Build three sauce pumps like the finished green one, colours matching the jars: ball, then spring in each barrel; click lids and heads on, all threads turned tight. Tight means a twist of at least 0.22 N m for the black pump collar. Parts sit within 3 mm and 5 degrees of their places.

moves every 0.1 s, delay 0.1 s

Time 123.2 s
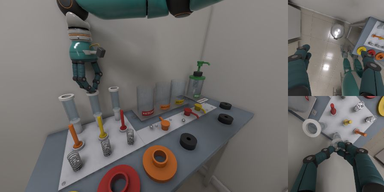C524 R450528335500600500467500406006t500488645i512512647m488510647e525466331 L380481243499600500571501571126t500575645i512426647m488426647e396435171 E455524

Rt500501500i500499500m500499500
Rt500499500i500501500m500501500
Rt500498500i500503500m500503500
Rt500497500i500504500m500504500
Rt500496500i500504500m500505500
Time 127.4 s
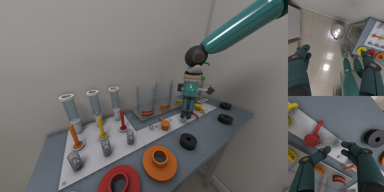C524 R545561341500600500468500405025t500478646i512521647m488521647e600456321 L380481243499600500571501571126t500575645i512426647m488426647e396435171 E455524

hold
R500509500t500501500i500498499
R499517500500501501500m500498500
R500519500e492509506
R500516501t500501500
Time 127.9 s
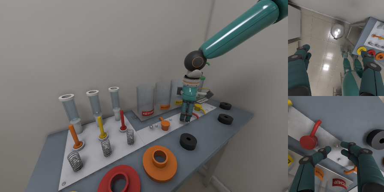C524 R545566341500600500467500406023t500479646i512519646m488520647e599458322 L380481243499600500571501571126t500575645i512426647m488426647e396435171 E455524

R500510500
hold
R501501500
Rt500504500i500497500m500496500
Rt500505500i500496500m500495500
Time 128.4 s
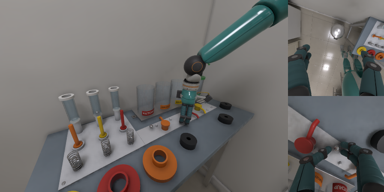C524 R545569341499600500467500406021t500480645i512519646m488519647e597460324 L380481243499600500571501571126t500575645i512426647m488426647e395435171 E455524

Rt500505500i500496500m500495500
Rt500505500i500496500m500495500
Rt500505500i500496500m500495500
R500501499500500500500t500505500i500496500m500495500
Rt500501500i500495500m500495500
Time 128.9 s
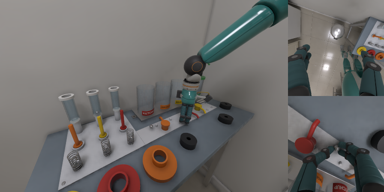C524 R545569341500600500467500406009t500487646i512513646m488512647e597460324 L380481243499600500571501571126t500575645i512426647m488426647e395435171 E455524

Rt500503499i500499499m500498499
R500501500t500507497i500497498m500497498
Rt500511495i500495497m500495497
Ri500493497m500494497
hold
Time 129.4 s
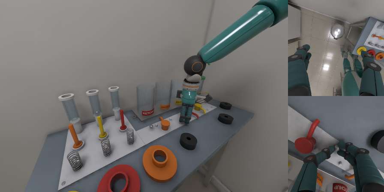C524 R545569341500600500467500406005t500489645i512513646m488510646e597460324 L380481243499600500571501571126t500575645i512426647m488426647e395435171 E455524

Rt500508497m500494498
hold
hold
R500495500t500506497i500494498m500496498
R499489500t500505498i500495499m500497499
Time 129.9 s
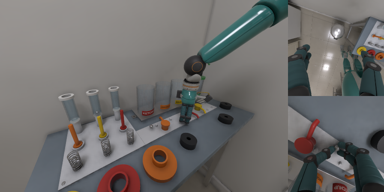C524 R545569341500600500467500406005t500489645i512513646m488509646e597460324 L380480243499600500571501571126t500575645i512426647m488426647e395435171 E455524

R496483498i500496499
R492479496t500504499m500498500
R484471495
R476464495t500503499m500498499
R467461497
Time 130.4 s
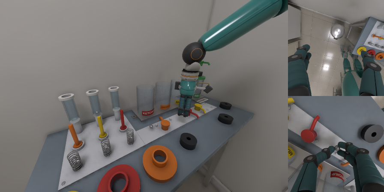C524 R540557339499600500467500406006t500488645i512513646m488510647e599456322 L380480243499600500571501571126t500575645i512426647m488426647e395435171 E455524

R461464499
R457468500i500496499
R456471502
R453473503e467505517
R452476504
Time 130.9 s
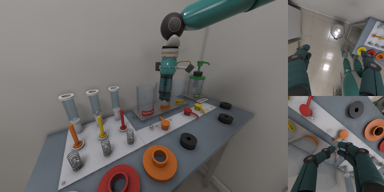C524 R518539339500600500467500406006t500488645i512513647m488510646e590456327 L380481243499600500571501571126t500575645i512426647m488426647e395435171 E455524

R451478505
R451481505
R450481506
R450482506
R449485506
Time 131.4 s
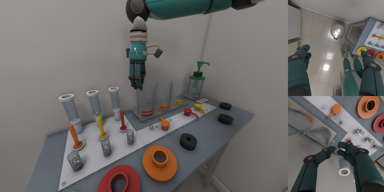C524 R492528342500600500467500406006t500488645i512513647m488510646e568460335 L380481243499600500571501571126t500575645i512426647m488426647e396435171 E455524

R449488506m500499500
R455496506e455502500
R465503506
R479507505
R491508503501499500500
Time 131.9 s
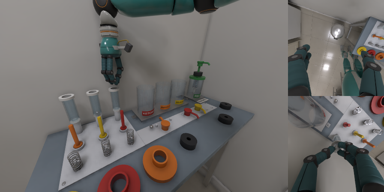C524 R469525345500600500467500406006t500488645i512513647m488510647e544462336 L380481243499600500571501571126t500575645i512426647m488426647e396435171 E455524

R498508501
R499507500500500500500
R500504500
R500503500
hold
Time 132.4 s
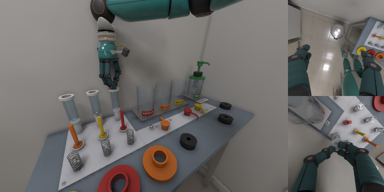C524 R467528345500600500467500405006t500488645i512513647m488510647e541464336 L380481243499600500571501571126t500575645i512426647m488426647e396435171 E455524

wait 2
R500501500
R501502500t500502499i500497499
Rt500501500i500499500m500499500
Rt500499500i500501500m500501500
Rt500498500i500502500m500503500
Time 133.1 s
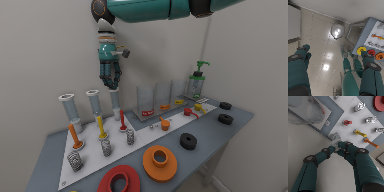C524 R468529345500600500467500405007t500488646i512513647m488510647e542465336 L380481243499600500571501571126t500575645i512426647m488426647e396435171 E455524

Rt500497500i500504500m500504500
Rt500496500i500505500m500505500
Rt500493500i500506500m500508500
Rt500494500i500504500
hold
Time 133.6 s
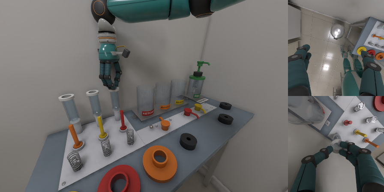C524 R468529345500600500467500405017t500483646i512518647m488516647e542465336 L380481243499600500571501571126t500575645i512426647m488426647e396435171 E455524

hold
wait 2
R500499500
R500495500
R501490499
R508489495500499500500
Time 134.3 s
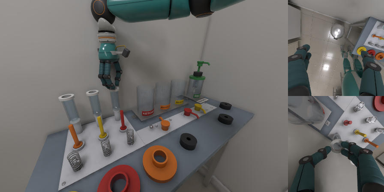C524 R468528345500600500467500405025t500479646i512521647m488520647e542464336 L380481243499600500571501571126t500575645i512426647m488426647e396435171 E455524

R517492490500498500500t500499500
R529500483500497500500
R538509477500497500500
R543516476500496500500e541497499
R544520477499495500500e541497497
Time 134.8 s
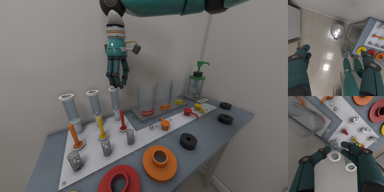C524 R479527338500600501471501404025t500478646i512521647m488520647e554462336 L380481243499600500571501571126t500575645i512426647m488426647e396435171 E455524

R542527480499496500500e537501496
R538535485499496500500
R532541492499495500500
R527544498500495500500
R520542501500496500500
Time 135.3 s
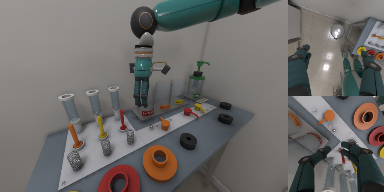C524 R500542329500600500479500402025t500478646i512521647m488520647e572464334 L380481243499600500571501571126t500575645i512426647m488426647e396435171 E455524

R514535503500497500500
R507525503
R503516502
R501509501
R500506500
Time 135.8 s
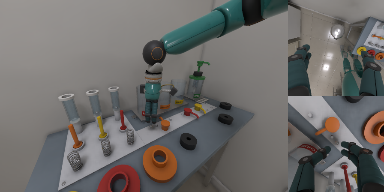C524 R507559330500600500484500401025t500478646i512521647m488520647e575470334 L380481243499600500571501571126t500575645i512426647m488426647e396435171 E455524

R500504500
R500502500
R500501500
hold
hold
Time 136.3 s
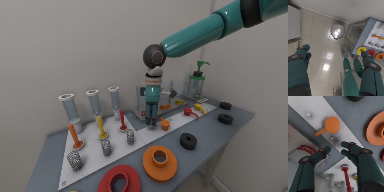C524 R507561330500600500484500401025t500478646i512521647m488520647e575471334 L380481243499600500571501571126t500575645i512426647m488426647e396435171 E455524

hold
R499508500500499499500t500503499i500497499m500498499
R498516500t500506498i500495499m500495499
R499519500t500502499i500498499m500498499
R500517500t500499500i500501500m500500501
R500511500t500498501
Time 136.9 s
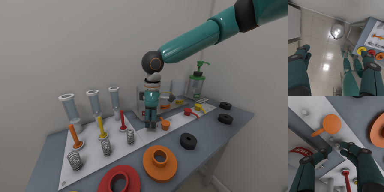C524 R506566330501600500485500401018t500482644i512517646m488517646e573474334 L380481243499600500571501571126t500575645i512426647m488426647e396435171 E455524

hold
hold
Rt500503500i500497500m500497500
Rt500505500i500496500m500496500
Ri500496500m500496500
Rt500504500i500496500m500496500
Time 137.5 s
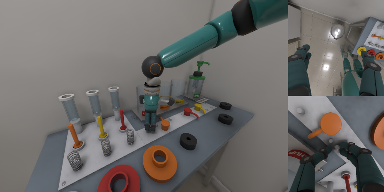C524 R506569330500600500485500401017t500482645i512517646m488516646e572476334 L380481243499600500571501571126t500575645i512426647m488426647e396435171 E455524

Rt500504500i500496500m500496500
Rt500504500i500496500m500496500
Rt500504500i500496500m500496500
Rt500499500i500501500m500496500
Rt500502500i500499500m500499500
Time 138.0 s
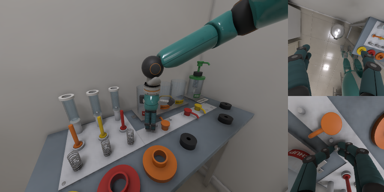C524 R506569331500600500484500401008t500486646i512512647m488511647e572476334 L380481243499600500571501571126t500575645i512426647m488426647e396435171 E455524

Rt500506498i500496499m500498499
Rt500510496i500493497m500496497
Rt500510496i500492497m500494497
Ri500492497m500493497
Rm500494498
